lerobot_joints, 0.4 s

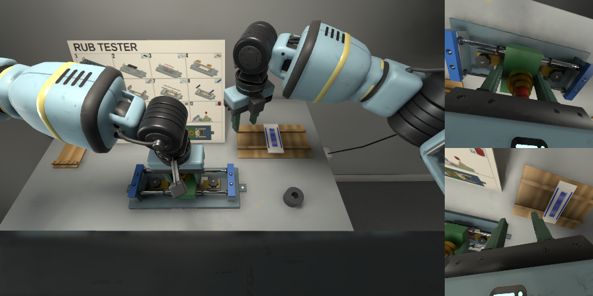R joints 106 19 -83 88 82 -94 39, 520 -62 122, 0 0 -100, 48 -88 0, 47. L joints 120 29 -110 122 -94 73 93, 373 96 73, 0 0 -100, 0 100 0, 58. Torso joints 435. Base. Head 0 56. Camera 170 -1 514, 56 0 -83, 0 -100 0
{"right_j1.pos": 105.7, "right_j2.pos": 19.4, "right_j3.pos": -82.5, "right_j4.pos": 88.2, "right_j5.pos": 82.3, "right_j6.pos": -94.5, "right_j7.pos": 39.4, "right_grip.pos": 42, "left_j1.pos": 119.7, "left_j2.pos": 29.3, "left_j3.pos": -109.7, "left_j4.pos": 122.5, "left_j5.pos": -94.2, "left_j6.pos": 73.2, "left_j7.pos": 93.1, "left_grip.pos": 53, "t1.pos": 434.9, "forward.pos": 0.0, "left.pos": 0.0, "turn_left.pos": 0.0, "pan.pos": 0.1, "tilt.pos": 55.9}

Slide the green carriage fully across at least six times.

{"right_j1.pos": 105.7, "right_j2.pos": 19.3, "right_j3.pos": -82.6, "right_j4.pos": 88.1, "right_j5.pos": 82.3, "right_j6.pos": -94.5, "right_j7.pos": 39.4, "right_grip.pos": 42, "left_j1.pos": 120.0, "left_j2.pos": 34.0, "left_j3.pos": -110.5, "left_j4.pos": 124.6, "left_j5.pos": -94.9, "left_j6.pos": 73.4, "left_j7.pos": 90.7, "left_grip.pos": 43, "t1.pos": 435.0, "forward.pos": -0.1, "left.pos": 0.1, "turn_left.pos": 0.0, "pan.pos": 0.0, "tilt.pos": 55.9}
